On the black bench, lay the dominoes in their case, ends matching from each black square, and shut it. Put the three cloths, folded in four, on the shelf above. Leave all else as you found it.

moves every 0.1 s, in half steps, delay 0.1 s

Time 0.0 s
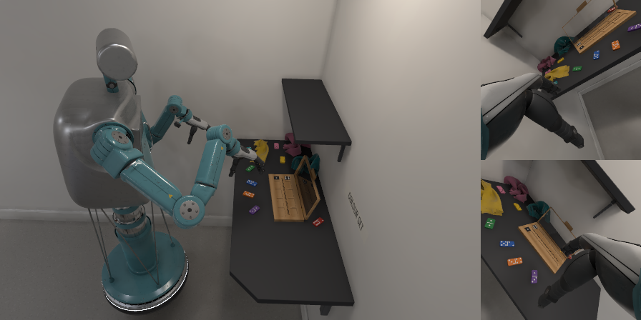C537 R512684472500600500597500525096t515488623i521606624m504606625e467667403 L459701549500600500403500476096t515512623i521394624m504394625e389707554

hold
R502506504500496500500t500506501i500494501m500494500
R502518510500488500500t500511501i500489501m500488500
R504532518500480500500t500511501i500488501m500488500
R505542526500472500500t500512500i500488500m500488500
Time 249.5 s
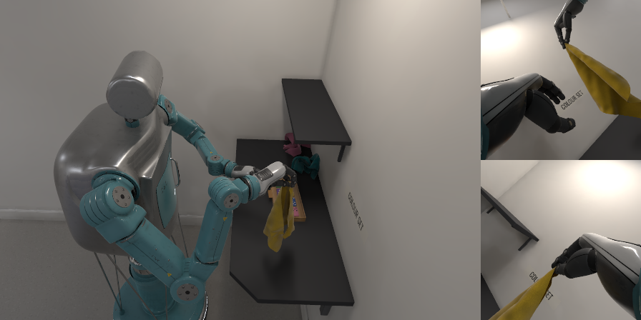C537 R540643412562570534562429534000t514546624i522550626m503550627e471689361 L528688452574554459453584526045t515484624i521424625m504423625e450686544

hold
hold
hold
hold
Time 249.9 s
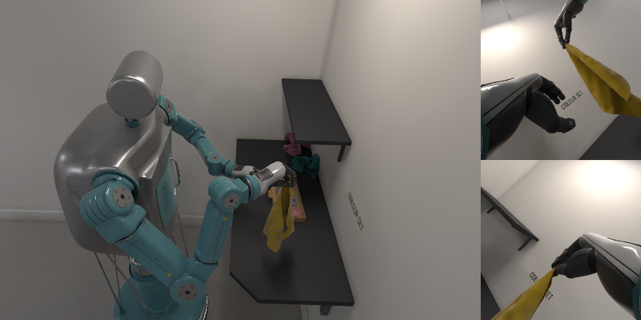C537 R540643412562570534562429534000t514546624i522550626m503550627e471689361 L528688452574554459453584526045t515484624i521424625m504423625e450686544

hold
hold
hold
hold
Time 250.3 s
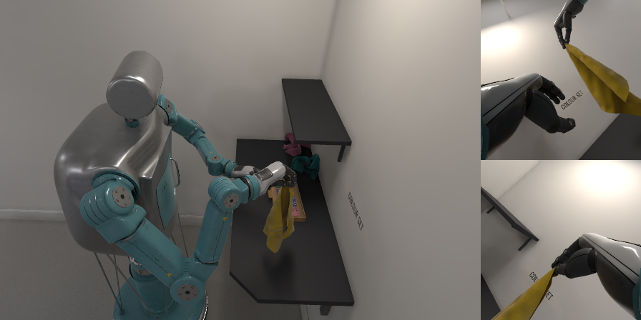C537 R540643412562570534562429534000t514546624i522550626m503550627e471689361 L528688452574554459453584526045t515484624i521424625m504423625e450686544

hold
hold
hold
hold
hold
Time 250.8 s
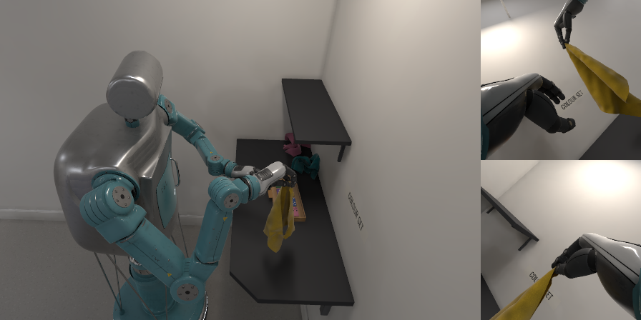C537 R540643412562570534562429534000t514546624i522550626m503550627e471689361 L528688452574553459453584526045t515484624i521424625m504423625e450686544

hold
hold
hold
hold
R500500500496504502500
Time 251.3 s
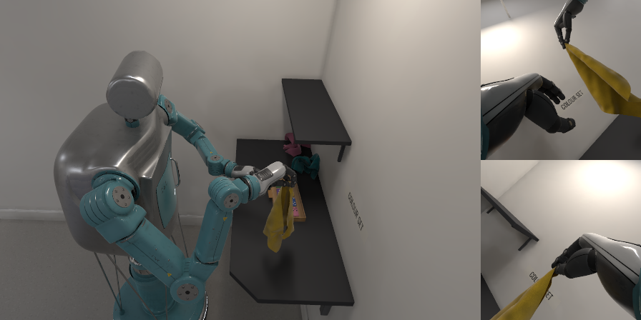C537 R540643412562570534562429534000t514546624i522550626m503550627e471689361 L528688452574554459453584526045t515484624i521424625m504423625e450686544

R503502501495508502500
R503504503493512503500e512488497
R503504503491514504500e518480486
R505504502489516505500
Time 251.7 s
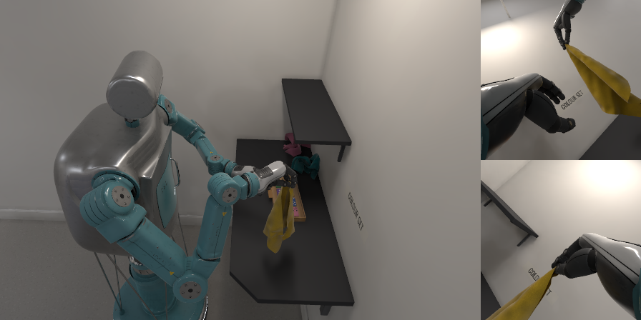C537 R540644412563573527565432533000t514546624i522550626m503550627e473688361 L528688452574553459453584526045t515484624i521424625m504423625e450686544

R505506502489518505500
R506506504489518505500
R506504504489516505500
R504506505489516505500e521478502
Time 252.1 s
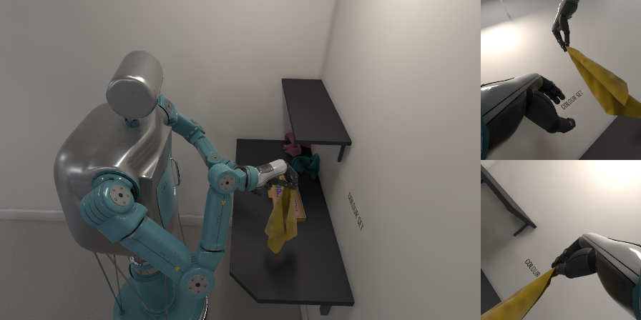C537 R542645412563577513572437529000t514546624i522550626m503550627e477684362 L528688452574554459453584526045t515484624i521424625m504423625e450686544

R506506504488516503500e524472489
R505506502488516503500
R505506502489518505500
R506504504489518505500e521474508
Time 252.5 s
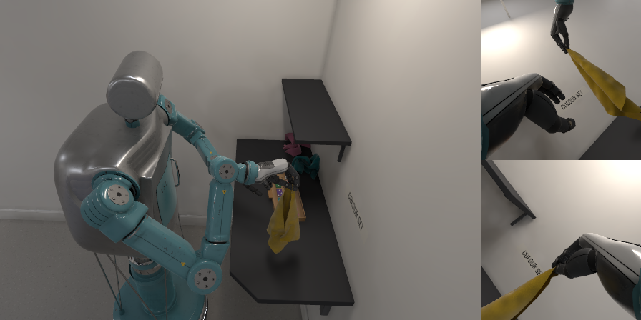C537 R543646412561579499577441526000t514547624i522550626m503550627e481680363 L528688451574554459453584526045t515484624i521424625m504423625e451686544

R506504504489516505500e524466496
R505506502489516505500
R506506504489516505500
R506506504489516505500
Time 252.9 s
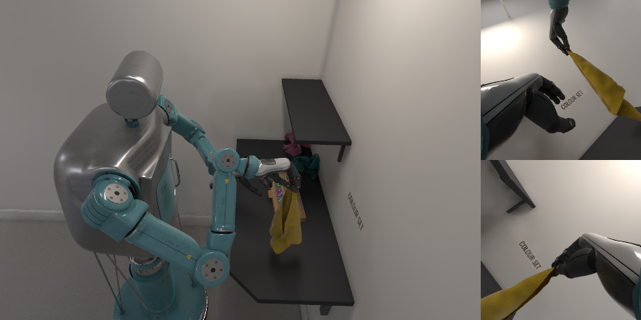C537 R544648412557581485582446520000t514547624i522551626m503550627e486674364 L528688451574554459453584526045t515484624i521424625m504423625e450686544

R506506504489518505500
R506506504491518504500
R506504504491516504500
R506506504489516505500
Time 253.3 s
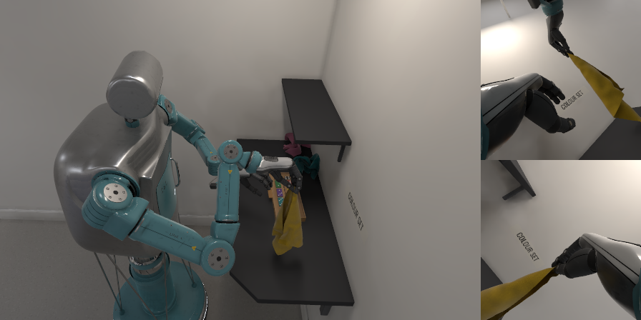C537 R545649412552581472586450513000t514547624i522551626m503550627e489671369 L528688452574554459453584526045t515484624i521424625m504423625e450686544

R507506501488516503500
R507508501488516503500
R505508502489516505500
R506512504491514504500e502498523
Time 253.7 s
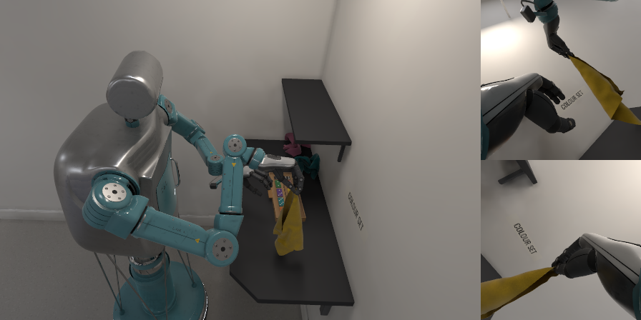C537 R546650412545579459588453507000t514547624i522551626m503550627e491668373 L528688452574554459453584526045t515484624i521424625m504423625e451686544

R505516502495510502500e495508518
R503522501
R502524499
R502520499
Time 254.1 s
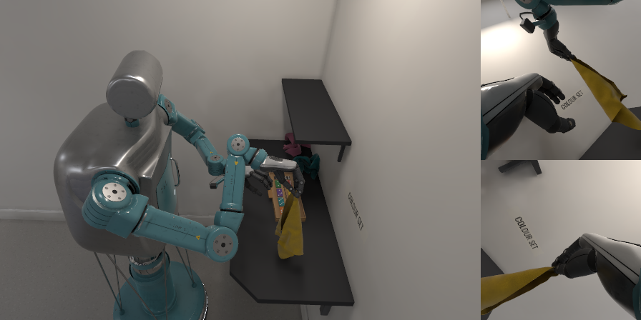C537 R547654412541579454589455504000t514547624i522551626m503550627e490669377 L528688452574553459453584526045t515484624i521424625m504423625e450686544

R502514499
hold
R500502500
hold
